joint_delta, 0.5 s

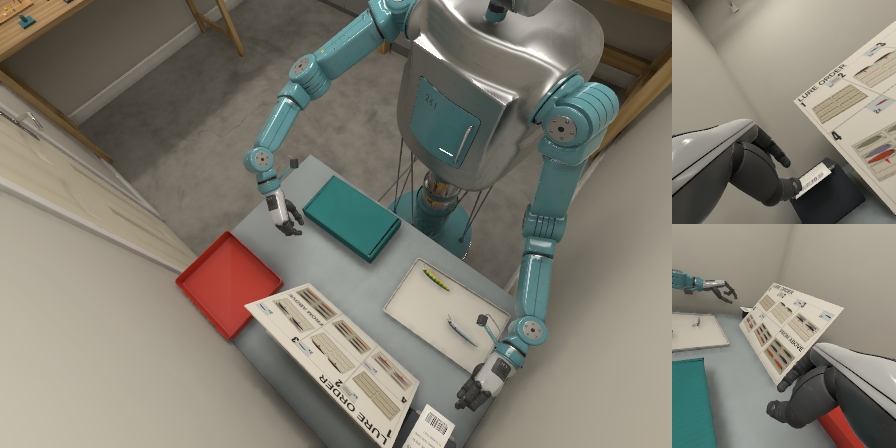R joints 65 24 -67 54 107 -54 -32, 568 -79 138, -24 36 -90, 66 74 13, 8, tips 16 30 124, 15 63 125, 7 44 74. L joints 5 18 31 79 101 -24 -82, 524 517 121, 79 6 -61, -60 -17 -79, 10, tips 16 -29 124, 15 -64 126, 6 -44 74. Torso joints 407. Base. Camera 639 342 1005, -17 -38 -91, -79 60 -11

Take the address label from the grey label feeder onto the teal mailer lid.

R502485512462516477458500t500499500i500500500m500500500 L529488511463512491453499t500500500i500500500m500500500 B500500500
